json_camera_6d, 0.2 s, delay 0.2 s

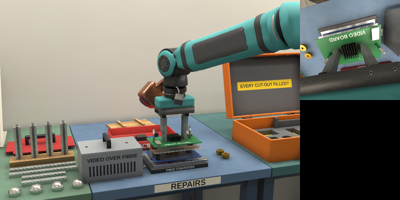R 73 108 1142, 0 97 23, -95 7 -29, 52. Camera 454, 0 -97 -23
{"arm": {"position": [0.073, 0.108, 1.142], "rotation": [0.298, 0.216, -0.930, -0.955, 0.067, -0.291], "gripper": 0.052}}

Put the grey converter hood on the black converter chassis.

{"arm": {"position": [0.071, 0.090, 1.138], "rotation": [0.298, 0.216, -0.930, -0.955, 0.066, -0.291], "gripper": 0.052}}
